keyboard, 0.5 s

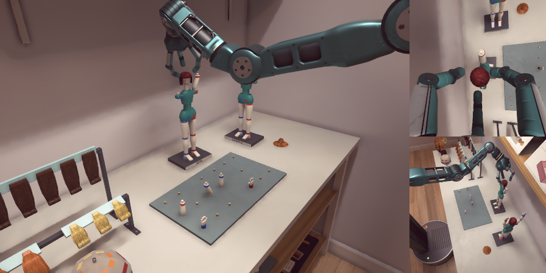R -76 220 1013, 12 91 39, 25 35 -90, 54, tips 0 -36 152, 30 18 152, -30 17 152. Base. Camera 596, -1 44 90, 100 2 0

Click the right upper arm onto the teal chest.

> a21 f5 s53 k1 q2 middle -1 1 0
